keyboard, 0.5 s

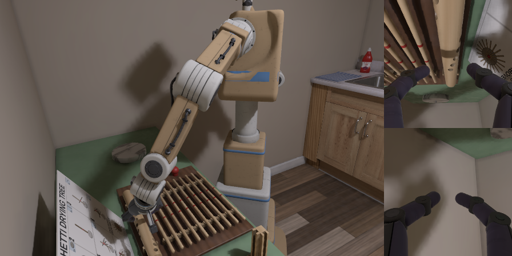R -40 371 1423, -88 44 16, -23 -11 -97, 19, tips 0 -18 146, 0 17 146. L -187 560 625, -26 82 51, -89 1 -46, 48, tips 0 33 146, 0 -32 146. Base. Camera 654, -2 39 92, 100 5 0

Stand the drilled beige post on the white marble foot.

L> a18 f40 w25
